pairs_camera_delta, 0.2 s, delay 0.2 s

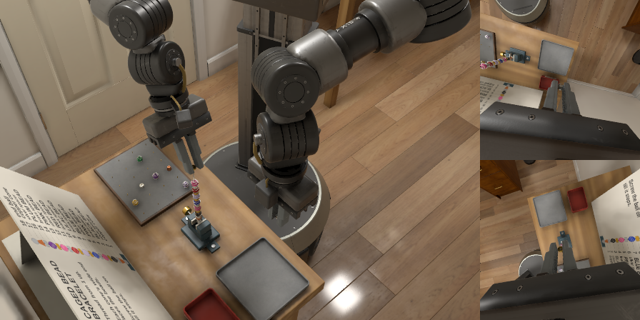R -88 8 1011, 25 82 51, -79 48 -38, 11. L 66 94 911, 0 63 78, 67 58 -46, 11. Base. Camera 1045, 0 -63 -78

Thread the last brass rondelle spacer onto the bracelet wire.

R: position x=+0 y=+15 z=+18 rotation rx=-0.1 ry=+0.0 rz=+0.0 grip=-3 | L: position x=+0 y=+0 z=+0 grip=-10 | base forward=+0 left=+0 turn_left=+0.0
